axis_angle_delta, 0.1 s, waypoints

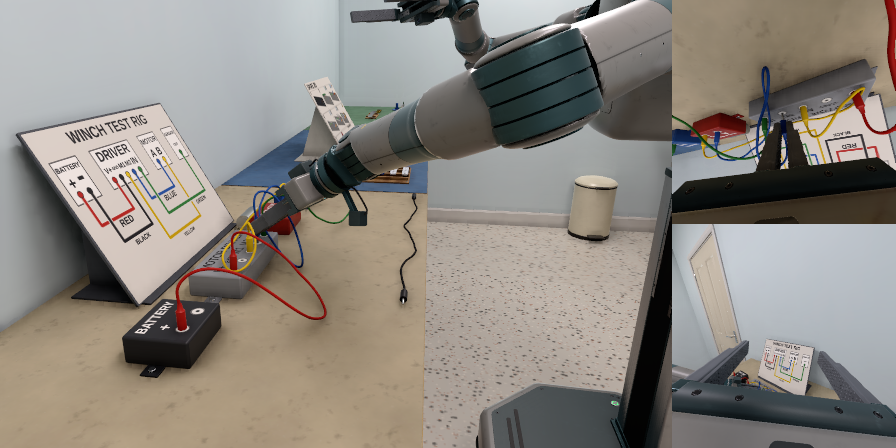R 591 -117 1267, 74 66 -7, 63 -73 -25, 128. L 731 268 878, 77 -25 -59, 31 95 0, 10. Camera 410 1128 1187, 20 -93 -32, -98 -21 0

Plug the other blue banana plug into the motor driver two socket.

right position: 0.0 0.0 0.0; rotation: 0.00 -0.96 -0.26 0.1
left position: 0.0 0.0 -2.6; rotation: 0.48 0.88 0.02 0.6; gripper: 0.0
